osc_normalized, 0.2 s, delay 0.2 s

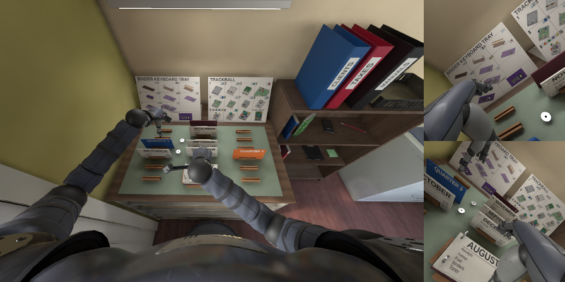R 407 58 139, 5 2 -100, 100 3 5, 96, tips 15 -18 119, 21 112 121, 4 113 122, -13 113 118, -28 109 99. L 620 254 174, 17 0 -99, -99 1 -17, 96, tips 15 19 119, 21 -111 122, 4 -113 121, -13 -114 118, -28 -111 97. Base. Head 0 54. Camera 123 0 716, 58 0 -81, 0 -100 0

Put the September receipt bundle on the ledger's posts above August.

[0.208, -0.094, 0.001, 0.052, 0.014, -0.014, -0.74, 0.000, 0.032, 0.000, 0.000, -0.043, 0.000, 0.000, -0.060, -0.003, 0.000, -0.055, 0.003, -0.001, -0.044, 0.018, 0.000, 0.000, 0.000, 0.000, 0.000, 0.000, -1.00, 0.000, 0.000, 0.000, 0.000, 0.000, 0.000, 0.000, 0.000, 0.000, 0.000, 0.000, 0.000, 0.000, 0.000, 0.000, 0.000, 0.000, 0.000, 0.000, 0.000]
